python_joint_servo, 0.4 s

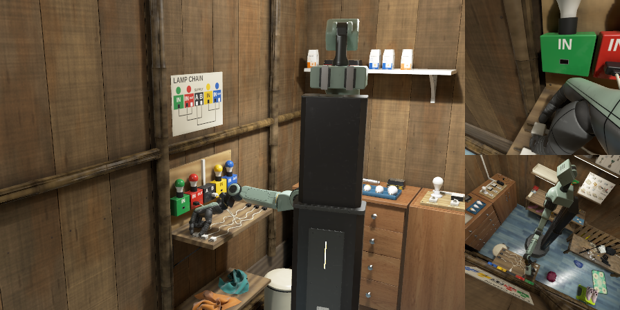R joints -77 15 77 39 -56 -1, 51 617 18, -61 10 -79, 17 99 0, 14, tips 20 33 149, 20 80 150, 8 52 89, -13 48 80. Torso joints 736. Base. Camera -1783 -185 843, 92 32 -22, 32 -95 0
arm.servo_j([-1.352, 0.255, 1.341, 0.679, -0.975, -0.022])
arm.gripper.move(0.014)
arm.move_thumb(0.020, 0.033, 0.149)
arm.move_index(0.020, 0.080, 0.150)
arm.move_middle(0.008, 0.052, 0.089)
arm.move_ring(-0.013, 0.048, 0.080)
torso.move(0.736)
base.move(0.000, 0.000, 0.000)

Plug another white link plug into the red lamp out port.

arm.gripper.move(0.006)
arm.move_thumb(0.020, 0.038, 0.149)
arm.move_index(0.022, 0.073, 0.150)
arm.move_middle(0.008, 0.052, 0.090)
